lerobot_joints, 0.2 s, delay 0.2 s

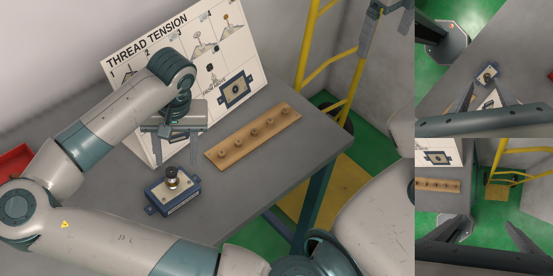R joints 109 69 -81 123 -69 109 -122, 439 -380 240, 0 0 -100, 0 -100 0, 128. L joints 95 42 -78 123 101 -101 -132, 486 177 162, 0 0 -100, 57 82 0, 60. Torso joints 602. Base. Camera -94 526 1097, 49 -37 -79, -59 -81 1
{"right_j1.pos": 109.0, "right_j2.pos": 69.3, "right_j3.pos": -80.5, "right_j4.pos": 122.7, "right_j5.pos": -68.8, "right_j6.pos": 108.8, "right_j7.pos": -122.5, "right_grip.pos": 100, "left_j1.pos": 94.9, "left_j2.pos": 41.7, "left_j3.pos": -77.8, "left_j4.pos": 123.3, "left_j5.pos": 101.3, "left_j6.pos": -100.8, "left_j7.pos": -132.0, "left_grip.pos": 47, "t1.pos": 602.1, "forward.pos": 0.0, "left.pos": 0.0, "turn_left.pos": 0.0}

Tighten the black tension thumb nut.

{"right_j1.pos": 108.8, "right_j2.pos": 69.4, "right_j3.pos": -80.6, "right_j4.pos": 122.8, "right_j5.pos": -69.0, "right_j6.pos": 108.6, "right_j7.pos": -122.5, "right_grip.pos": 100, "left_j1.pos": 101.0, "left_j2.pos": 40.7, "left_j3.pos": -77.7, "left_j4.pos": 127.5, "left_j5.pos": 108.4, "left_j6.pos": -100.2, "left_j7.pos": -125.6, "left_grip.pos": 47, "t1.pos": 603.5, "forward.pos": 0.0, "left.pos": 0.0, "turn_left.pos": 0.0}
